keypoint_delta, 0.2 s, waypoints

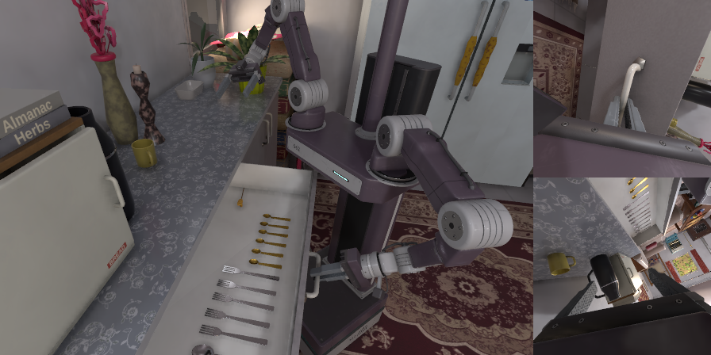R -122 363 1059, -35 39 -85, 87 -21 -45, 110. L 153 743 565, -84 50 19, -49 -87 10, 13. Camera 819, 0 57 82, 100 -1 0

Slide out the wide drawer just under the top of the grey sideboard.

R501500500499499501500500501 L539499494506513493493490496
